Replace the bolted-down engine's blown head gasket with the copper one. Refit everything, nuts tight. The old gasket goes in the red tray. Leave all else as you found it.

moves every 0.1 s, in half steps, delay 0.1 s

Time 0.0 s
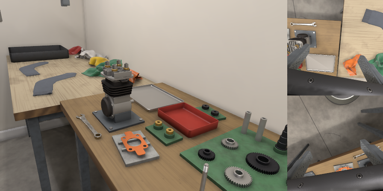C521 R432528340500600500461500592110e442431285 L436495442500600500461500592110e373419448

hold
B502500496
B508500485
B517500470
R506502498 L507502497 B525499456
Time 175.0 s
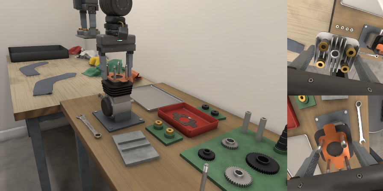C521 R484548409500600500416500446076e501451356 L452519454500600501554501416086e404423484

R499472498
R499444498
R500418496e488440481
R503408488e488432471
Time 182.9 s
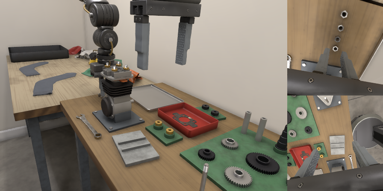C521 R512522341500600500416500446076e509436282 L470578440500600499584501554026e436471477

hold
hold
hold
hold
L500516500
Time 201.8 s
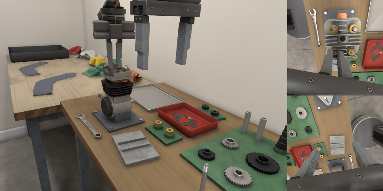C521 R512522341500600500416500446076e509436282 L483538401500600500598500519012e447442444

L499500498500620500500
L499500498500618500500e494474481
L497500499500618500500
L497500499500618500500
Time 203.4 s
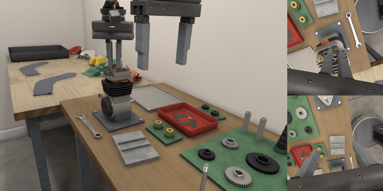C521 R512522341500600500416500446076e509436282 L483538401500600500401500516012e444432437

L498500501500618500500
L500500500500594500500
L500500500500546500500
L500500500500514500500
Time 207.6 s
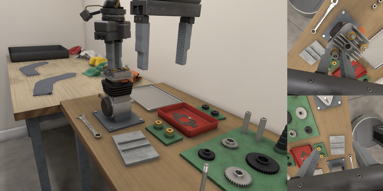C521 R512522341500600500416500446076e509436282 L483538401500600500548500588021e448448447

hold
hold
L497500499500508500500
L497500499500548500500e496484495
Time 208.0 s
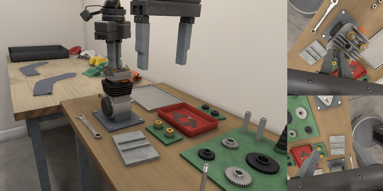C521 R512522341500600500416500446076e509436282 L483538401500600500548500588012e448448447

L497500499500592500500
L497500499500614500500
L497500499500620500500e493474488
L497500499500622500500
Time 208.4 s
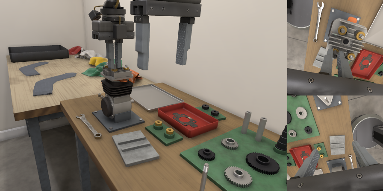C521 R512522341500600500416500446076e509436282 L483538401500600500587500550012e447444445

L498500501500620500500
L498500501500620500500e493472483
L498500501500620500500
L500500500500618500500
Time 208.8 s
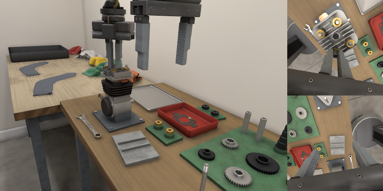C521 R512522341500600500416500446076e509436282 L483538401500600500593500464012e446439442

L500500500500620500500e493474477
L500500500500620500500
L500500500500618500500e496486486
L500500500500618500500
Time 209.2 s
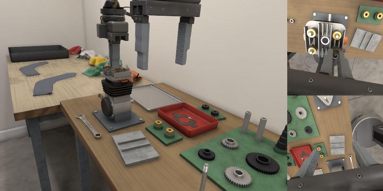C521 R512522341500600500416500446076e509436282 L483538401500600500533500405012e444433438

L499500498500618500500e500500500
L499500498500618500500
L499500498500618500500e502504504
L499500498500618500500
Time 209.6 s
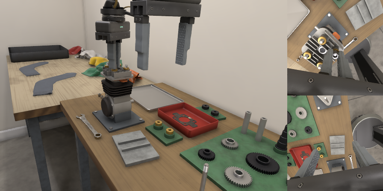C521 R512522341500600500416500446076e509436282 L483538401500600500449500414012e444432436

L499500498500618500500e500502504
L499500498500618500500e500504504
L499500498500620500500e500502504
L499500498498620501500e502502504
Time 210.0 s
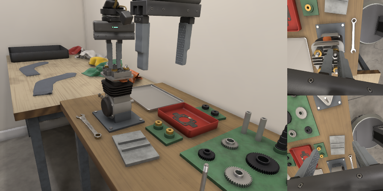C521 R512522341500600500416500446076e509436282 L483538401500600500401500483012e444433436

L497500499500618500500e500498500
L497500499500618500500
L497500499501610502500
L497500499501570502500
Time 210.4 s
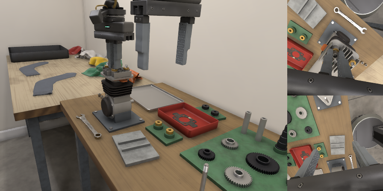C521 R513522341500600500416500446076e509436282 L483538401500600500424500565012e444432436

L497500499500528500500
hold
hold
L497500499500498500510
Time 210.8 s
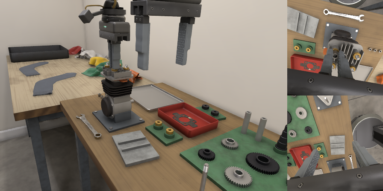C521 R513522341500600500416500446076e509436282 L483538401500600500449500586012e443430434

L497500499500498500509
hold
hold
L501498502500490500500
L501500502500452500500
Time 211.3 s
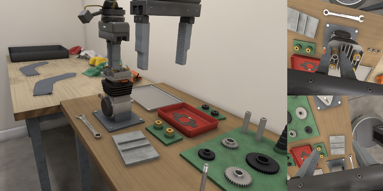C521 R512522341500600500416500446076e509436282 L483538400500600500448500586021e443430434

L501500502500412500500
L500500500500392500500
L500500500500386500500
L500500500500386500500
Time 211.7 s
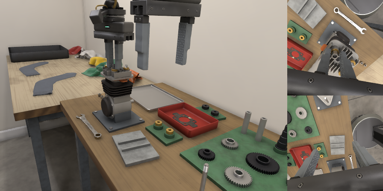C521 R512522341500600500416500446076e509436282 L483538401500600500412500547021e444433437

L500500500500386500500e505520517
L500500500500386500500
L500500500500386500500
L500500500500384500500
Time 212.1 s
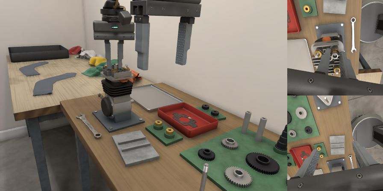C521 R512522341500600500416500446076e509436282 L483538401500600500406500466021e446438441

L500500500500384500500
L497500499500386500500e505520511
L500500500500388500500
L500500500502388499500
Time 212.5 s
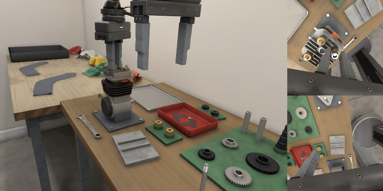C521 R512522341500600500416500446076e509436282 L483538401499600500463499407021e447444445

L500500500502386499500
L500500500500386500500e502508504
L498500501500386500500e499500503
L498500501500386500500e501502502
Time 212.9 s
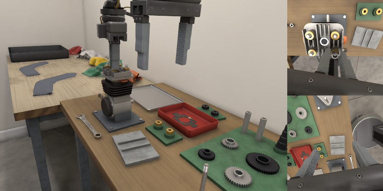C521 R512522341500600500416500446076e509436282 L483538401500600500544500410021e448448447

L499500498500386500500e500498500
L500500500500384500500
L500500500500394500500e498494496
L500500500500432500500
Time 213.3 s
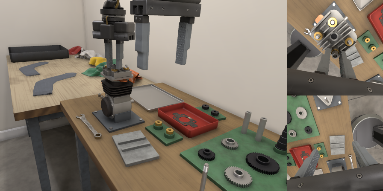C521 R512522341500600500416500446076e509436282 L483538401500600500596500472021e448448447

L500498500500476500500
L497500499500496500500
hold
L500500500
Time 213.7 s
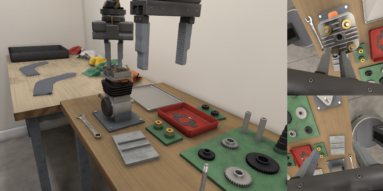C521 R512522341500600500416500446076e509436282 L483538401500600500600500503021e448447446

L500498500500500500479
hold
hold
hold
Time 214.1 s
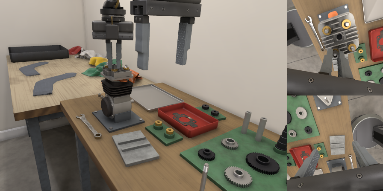C521 R512522341500600500416500446076e509436282 L483538401500600500600500503013e448447446

L498500501500508500500
L498500501500548500500
L498500501500592500500e495478489
L498500501500612500500
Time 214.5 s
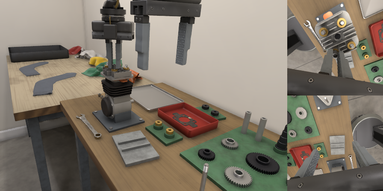C521 R512522341500600500416500446076e509436282 L483538401500600500598500479012e448446446

L498500501500616500500
L500500500500616500500e495474483
L500500500500616500500
L500500500500616500500
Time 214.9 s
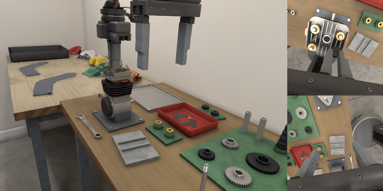C521 R512522341500600500416500446076e509436282 L483538401500600500549500413012e446441443

L500500500500618500500
L500500500500616500500e493472477
L500500500500618500500
L500500500500618500500
